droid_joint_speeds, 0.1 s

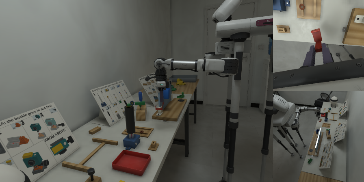R joints -105 96 84 105 82 94 -18, 540 384 211, 1 -1 -100, 30 -95 1, 19. Torso joints 658. Base. Camera 259 1381 517, 40 -89 -23, -92 -39 -7

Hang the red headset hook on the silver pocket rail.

[0.09, 0.16, -0.37, 0.14, -0.33, 0.27, 0.88, 1.00, 0.000, 0.000, 0.000, 0.00]
